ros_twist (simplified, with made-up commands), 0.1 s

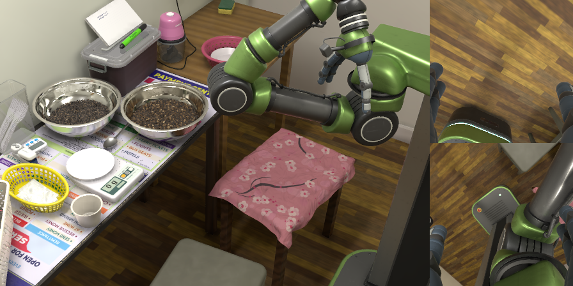R 213 -259 1183, 8 1 -100, -51 -86 -5, 126, tips 0 -75 146, 12 74 147, -12 74 147. L 717 221 527, 3 -1 -100, 45 -89 2, 126, tips 0 75 145, 12 -74 147, -12 -74 147. Camera 1275 25 1881, -67 -40 -63, -52 85 1

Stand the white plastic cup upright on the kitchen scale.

right_twist: {linear: {x: 0.004, y: -0.001, z: 0.081}, angular: {x: 0.00, y: 0.00, z: 0.00}}
right_gripper: {position: 0.126}
right_thumb: {thumb_x: 0.000, thumb_y: 0.000, thumb_z: 0.000}
right_index: {index_x: 0.000, index_y: 0.000, index_z: 0.000}
right_middle: {middle_x: 0.000, middle_y: 0.000, middle_z: 0.000}
left_twist: {linear: {x: 0.004, y: -0.002, z: 0.081}, angular: {x: 0.00, y: 0.00, z: 0.00}}
left_gripper: {position: 0.126}
left_thumb: {thumb_x: 0.000, thumb_y: 0.000, thumb_z: 0.000}
left_index: {index_x: 0.000, index_y: 0.000, index_z: 0.000}
left_middle: {middle_x: 0.000, middle_y: 0.000, middle_z: 0.000}
